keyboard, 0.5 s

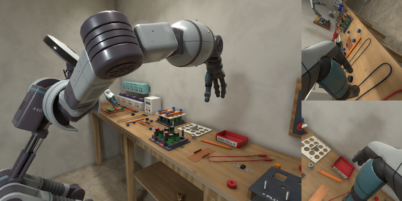R 303 152 787, 0 100 0, 70 0 72, 119, tips 21 -14 152, 30 130 154, 6 130 155. L -350 362 1540, 42 89 18, -59 12 80, 22, tips 21 -29 153, 22 -87 155, 9 -54 92. Base. Camera 464, -1 20 98, 100 3 0

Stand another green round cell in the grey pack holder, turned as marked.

L> a89 f24 w97 i7 l11
